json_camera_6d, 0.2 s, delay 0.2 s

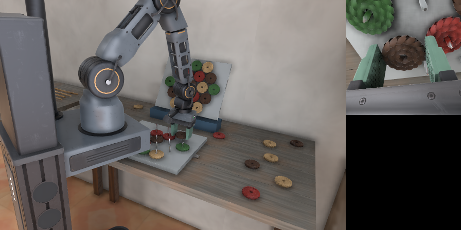R 36 76 1072, -5 92 38, -89 -22 41, 55. Base. Camera 524, 6 -93 -37
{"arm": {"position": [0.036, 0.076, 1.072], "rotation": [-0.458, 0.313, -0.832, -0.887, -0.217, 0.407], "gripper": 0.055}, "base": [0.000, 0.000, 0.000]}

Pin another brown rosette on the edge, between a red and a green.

{"arm": {"position": [0.034, 0.083, 1.074], "rotation": [-0.458, 0.309, -0.834, -0.887, -0.218, 0.406], "gripper": 0.045}, "base": [0.000, 0.000, 0.000]}
